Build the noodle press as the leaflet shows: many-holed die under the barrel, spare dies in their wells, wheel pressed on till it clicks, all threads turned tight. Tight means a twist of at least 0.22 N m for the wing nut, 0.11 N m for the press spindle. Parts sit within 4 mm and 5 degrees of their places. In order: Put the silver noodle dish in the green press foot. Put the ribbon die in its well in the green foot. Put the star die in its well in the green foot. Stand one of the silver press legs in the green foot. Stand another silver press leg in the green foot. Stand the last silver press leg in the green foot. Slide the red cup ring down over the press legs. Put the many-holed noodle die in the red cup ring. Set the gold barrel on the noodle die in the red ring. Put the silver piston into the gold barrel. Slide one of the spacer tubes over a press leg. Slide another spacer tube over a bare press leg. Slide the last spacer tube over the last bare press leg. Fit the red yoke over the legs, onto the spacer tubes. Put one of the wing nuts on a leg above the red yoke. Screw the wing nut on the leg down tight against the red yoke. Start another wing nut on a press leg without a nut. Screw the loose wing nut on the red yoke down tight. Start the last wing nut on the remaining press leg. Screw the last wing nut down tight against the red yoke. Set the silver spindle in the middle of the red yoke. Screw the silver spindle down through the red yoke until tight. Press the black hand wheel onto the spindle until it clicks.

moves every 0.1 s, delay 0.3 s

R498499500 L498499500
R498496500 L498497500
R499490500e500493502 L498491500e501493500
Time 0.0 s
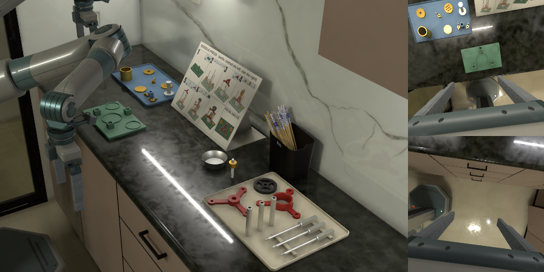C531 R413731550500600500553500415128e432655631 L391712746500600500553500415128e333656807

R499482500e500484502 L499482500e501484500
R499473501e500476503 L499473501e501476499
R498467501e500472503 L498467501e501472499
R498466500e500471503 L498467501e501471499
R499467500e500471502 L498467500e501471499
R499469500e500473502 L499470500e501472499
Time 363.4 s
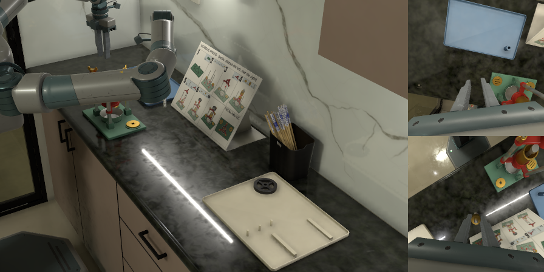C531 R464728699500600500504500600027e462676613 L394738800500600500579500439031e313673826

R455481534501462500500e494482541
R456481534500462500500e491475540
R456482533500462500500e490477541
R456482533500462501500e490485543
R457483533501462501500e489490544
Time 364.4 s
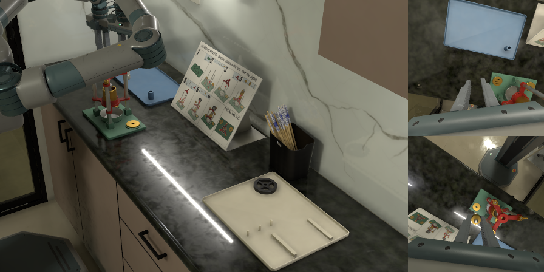C531 R429713727499600499414500550027e457664647 L394738800500600500579500439031e313673826

R460495530501470501500e482500541
R472503520500478501500
R483507511500486501500
R492508504
R497506500501497500500
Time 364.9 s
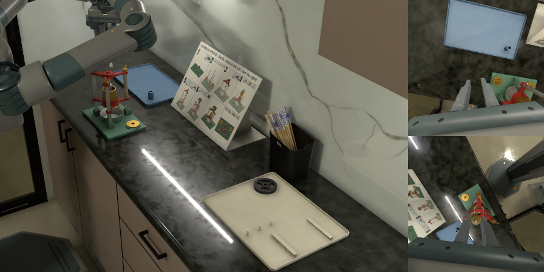C531 R411709741500600499400500504027e449658665 L394738800500600500579500439031e313673826

R499504499
hold
R499501499
hold
hold
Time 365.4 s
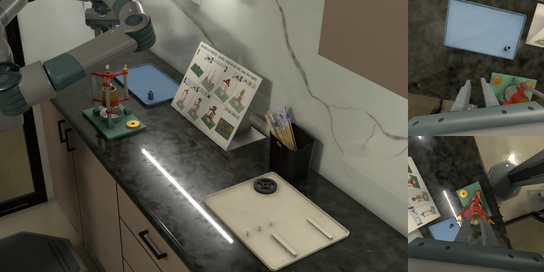C531 R408712743499600500400499495027e447660669 L394738800500600500579500439031e313673826

hold
hold
hold
R500499497
R501499496
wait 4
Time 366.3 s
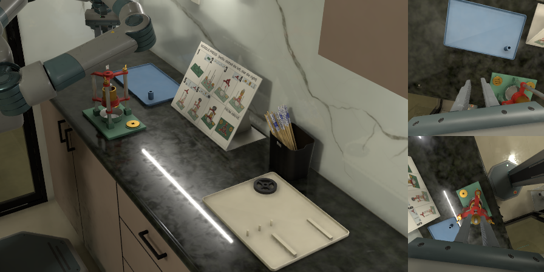C531 R408713743499600500400499495027e448661669 L394738800500600500579500439031e313673826

R500504497
R500508495
R500511495
R500510496
R500508498
hold
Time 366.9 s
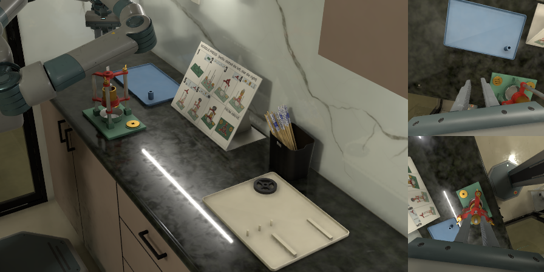C531 R408715742499600500400499495027e448661669 L394738800500600500579500439031e313673826

hold
R500500498
R500499498500500499500
hold
hold
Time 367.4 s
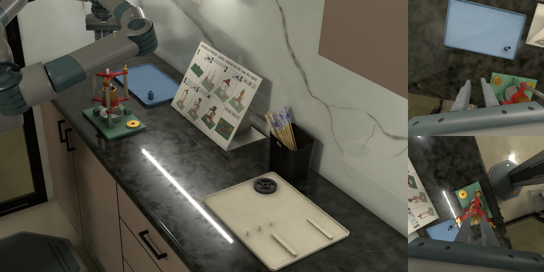C531 R408717742499600500400499495027e449664668 L394738800500600500579500439031e313673826

R500500498500509499500
R500500498500525499500
R500500498499539499500
R500500498499548499500
R500500498499551499500
R501499498499552499500
R501499498500553499500
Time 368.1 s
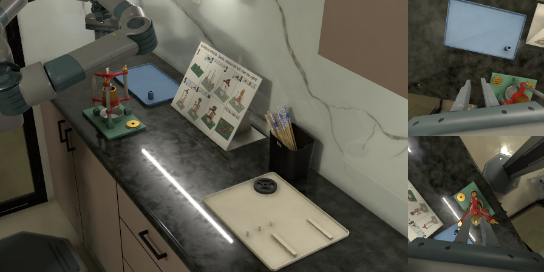C531 R408718742499600500403499522027e449663668 L394738800500600500579500439031e313673826

R501500498499553499500
R501500498499553499500
R501499498499553499500
R501500497499552499500
R501500497499552499500
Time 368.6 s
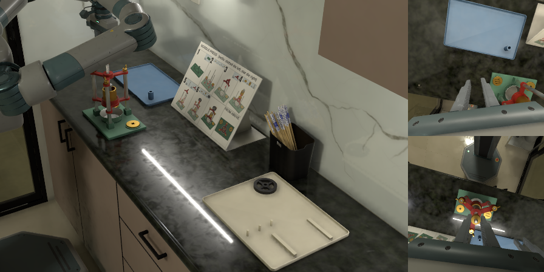C531 R408718742499600500443500582027e448659667 L394738800500600500579500439031e313673826

R501500497499552499500
R501500497499553499500
R501500497499553499500
R501499497499553500500
R501499497498553500500
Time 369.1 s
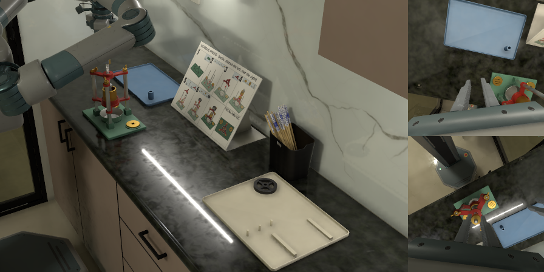C531 R408718742499600501512500599027e447655666 L394738800500600500579499439031e313673826

R501500497498552500500
R501500497498552500500
R500500497499552500500
R500501497499553500500
R500500496499553500500
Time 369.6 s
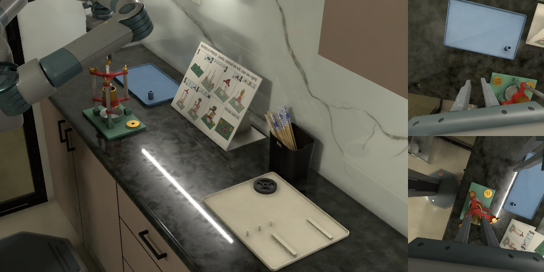C531 R408718742499600500576500565027e445650665 L394738800500600500579500439031e313673826

R500500496499553500500
R500500496499552500500
R500500496499552500500
R500500496499552500500
R500500497499553500500
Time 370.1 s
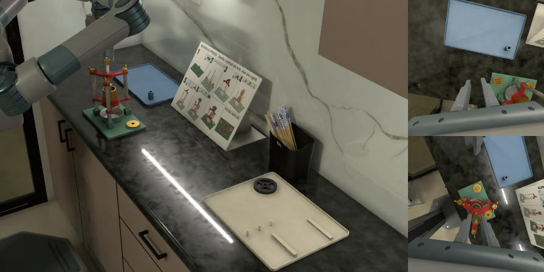C531 R408719742500600501600500497027e443645664 L394738800500600500579500439031e313673826

R499499497499553500500
R499500497499553500500
R499500497499552501500
R499500497499552501500
R499500497499541500500
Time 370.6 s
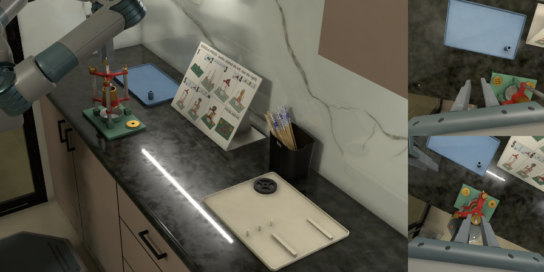C531 R408719742500600500572500431027e440639664 L394738800500600500579500439031e313673826

R499499497499525500500
R499499497
hold
hold
hold
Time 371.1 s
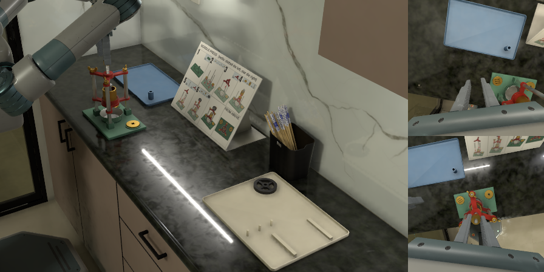C531 R408719742500600500523500403027e436634663 L394738800500600500579500439031e313673826

R499499497500475500512e505508502
R499499497500451500500
R499500498500432500500e515525504
R500500499500425500500
R500500499500423500500e515529505
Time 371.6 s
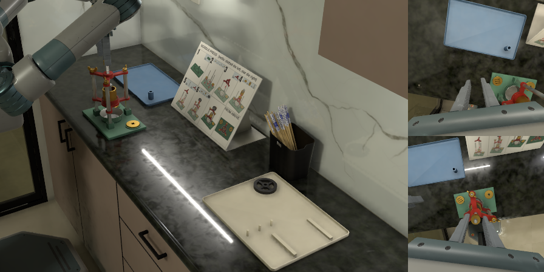C531 R408719742500600500526500403039e436634663 L394738800500600500579500439031e313673826

R500499498500423500500
R499499498500423500500e512527505
R499499498500423500500
R499499498500422500500e510526506
R500500499500422500500
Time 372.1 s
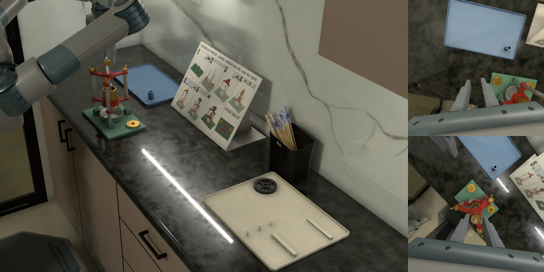C531 R408719742500600500598500481039e443644664 L394738800500600500579500439031e313673826

R500500499501422500500e508524505
R500500499501423500500
R500499498501423500500
R499499498500423500500e505522506
R499499498500422500500
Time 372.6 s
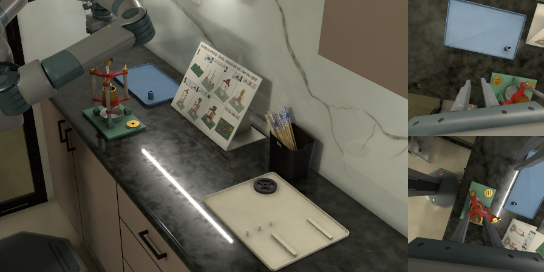C531 R408720742500600499563501578039e447654666 L394738800500600500579500439031e313673826

R499499499500422500500
R500499499500422500500e504520505
R500499499501423500500
R500499498501423501500
R499500498500430500461e502512503
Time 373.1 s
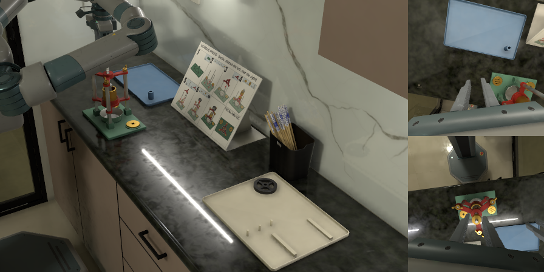C531 R408719742500600499461500592039e449663668 L394738800500600500579500439031e313673826

R500500498500470500500e500498499
R500500498500516499500
R500501498500553500500
R501501498500569500500e497483496
R501501498499575500500
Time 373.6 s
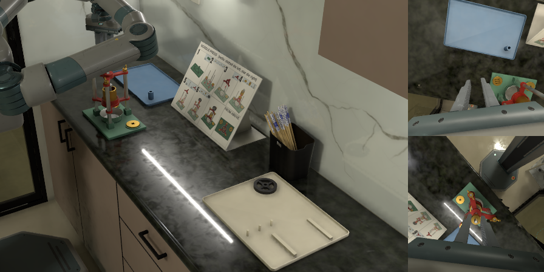C531 R408719742500600500405500533027e450668670 L394738800500600500579500439031e313673826

R501501498499576500500
R501501497499578500500e495481496
R501501497499579499500
R501501497499580499500
R501501497499580499500e492478498
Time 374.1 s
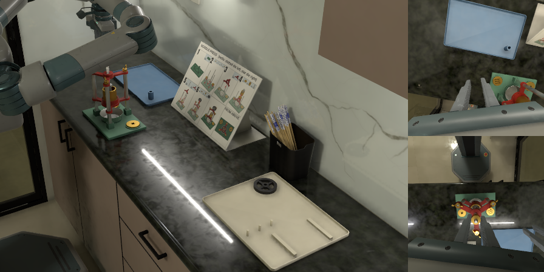C531 R408720742499600500471500596027e449662668 L394738800500600500579499439031e313673826

R501501497498580500500
R501501497498580500500e490475498
R501501497498581500500
R500501496498581500500e487474499
R500501496499581500500e486474499
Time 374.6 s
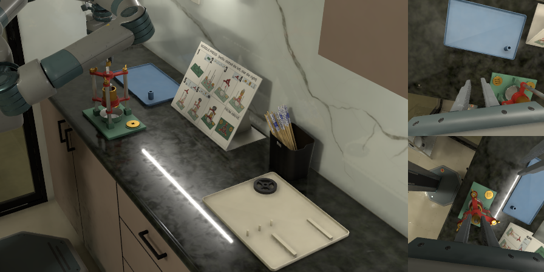C531 R408720742499600501572500569027e446653666 L394738800500600500579499439031e313673826

R500501496499580500500e485474499
R500501496499580500500e484474500
R500501496499580500500e483474501
R500501496499581500500e481473502
R500501496499581500500e479472503
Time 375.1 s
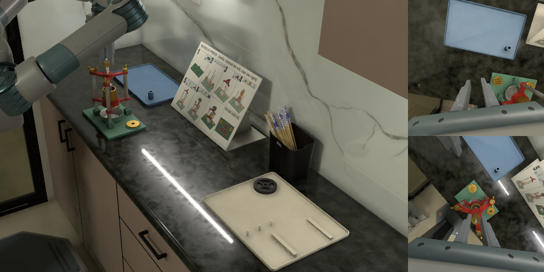C531 R408721742500600500594500466027e441642664 L394738800500600500579500439031e313673826

R500501497499581500500e476472503
R500501497499580500500
R500501497499563500500
R500500497499539500500
hold
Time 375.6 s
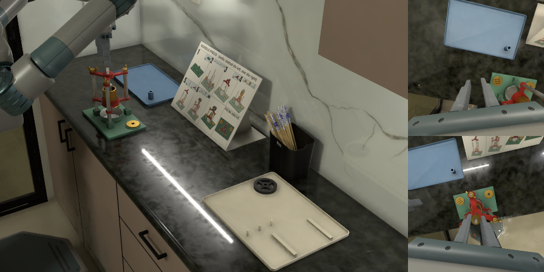C531 R408721742500600500510500401027e434630664 L394738800500600500579500439031e313673826

hold
hold
hold
R499500497499476500512e508509502
R499500497499451500500
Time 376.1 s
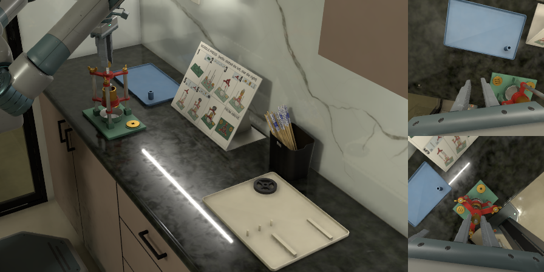C531 R408721742500600500466500406027e429625664 L394738800500600500579500439031e313673826

R499499498500431500500e523528502
R500499499500424500500
R500499499500423500500e523532502
R500499499500422500500e521531503
R500499498500422501500
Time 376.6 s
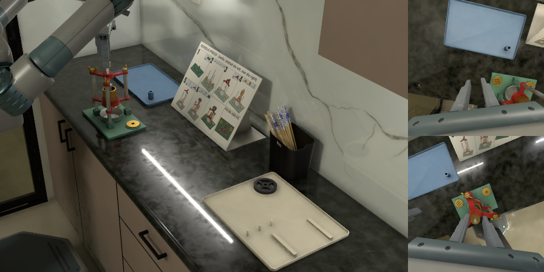C531 R408721742500600500517500401039e432629664 L394738800500600500579500439031e313673826

R500500498500422501500e517530503
R500500498500422500500
R500500499501422500500
R499499499501422500500e512527505
R499499498501422500500
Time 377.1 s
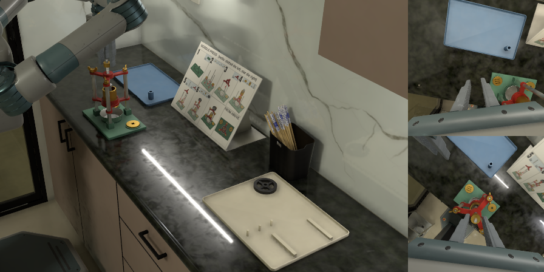C531 R408721742499600499595500469039e441641664 L394738800500600500579500439031e313673826

R499499498500422500500
R499499498500422500500e508524505
R500500499500422500500
R500500499501422500500
R500500498501422500500e506522505
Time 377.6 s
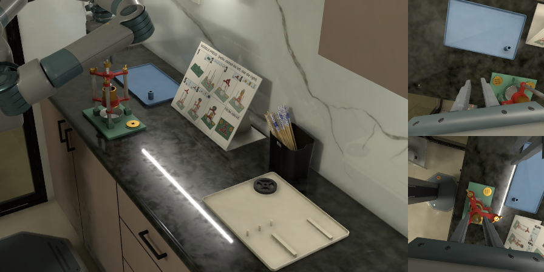C531 R408721742500600500571501570039e446652666 L394738800500600500579500439031e313673826

R500499498501422500500
R499499498501422500500
R499499498500422500500e503520506
R499500499500422500500
R500499499500430500461e501511504
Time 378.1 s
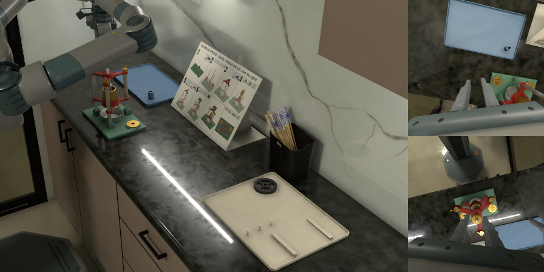C531 R408721742500600500471500596039e449661667 L394738800500600500579500439031e313673826

R500500499500469500500e499493498
R500499498500516500500e497480494
R501500498500553500500
R501500498500570500500e495479495
R501500498500573499500
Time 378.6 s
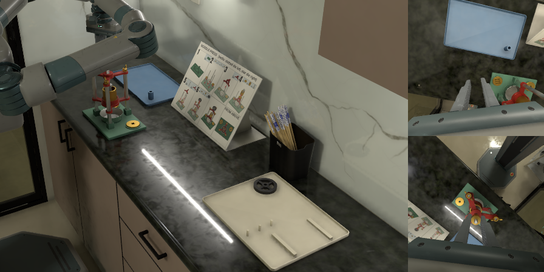C531 R408722742500600499409500541027e449666669 L394738800500600500579499439031e313673826

R501500498500571499500
R501500498500571499500
R501500497499574499500
R501500497499578499500
R501500497499580499500
